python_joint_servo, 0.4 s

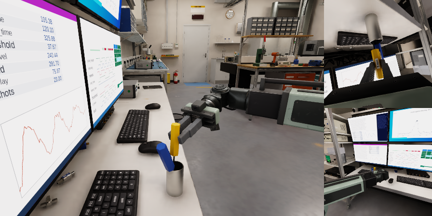R joints 86 68 74 -86 92, 337 -588 163, 96 -1 -28, 1 100 1, 23. Torso joints 484. Camera 701 -309 387, -70 -65 -29, -68 74 -1
arm.servo_j([1.500, 0.068, 1.289, -1.495, 1.601])
arm.gripper.move(0.023)
torso.move(0.484)

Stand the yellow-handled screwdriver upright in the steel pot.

arm.servo_j([1.502, 0.068, 1.302, -1.496, 1.599])
arm.gripper.move(0.000)
torso.move(0.464)
